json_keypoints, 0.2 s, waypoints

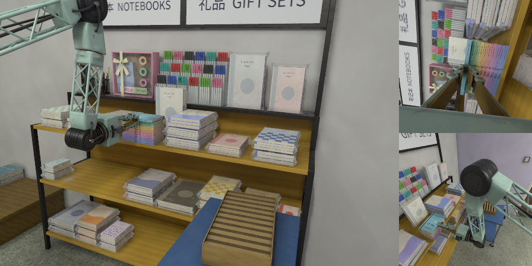R 666 598 295, 64 76 3, 2 2 -100, 12. Base. Camera 542 -752 590, 31 91 -26, 95 -31 4
{"arm": {"points": [588.7, 506.2, 291.7, 665.7, 597.5, 311.2, 666.2, 598.3, 278.8]}, "base": [0.0, 0.0, 0.000]}

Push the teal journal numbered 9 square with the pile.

{"arm": {"points": [590.9, 509.1, 290.2, 667.9, 600.3, 315.0, 668.7, 601.3, 272.4]}}
